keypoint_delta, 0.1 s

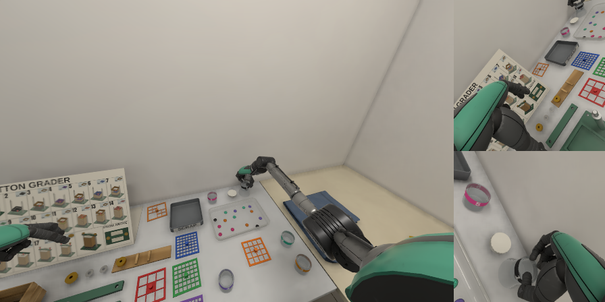R 106 549 625, 10 99 10, -72 0 70, 12, tips 18 28 107, 17 66 108, 7 43 73, -10 40 64, -22 40 58. L -397 367 156, -1 100 1, -11 1 -99, 96, tips 15 12 123, 24 -105 124, 6 -106 125, -10 -40 66, -22 -39 60. Base. Camera 617, 1 48 87, 100 -2 0

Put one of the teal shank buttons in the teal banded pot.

R487503465504500496499500503t500499500i500500500m500500500r500500501l500500500 L500500500t500500500i499500500r500500500l501500500 B500500500
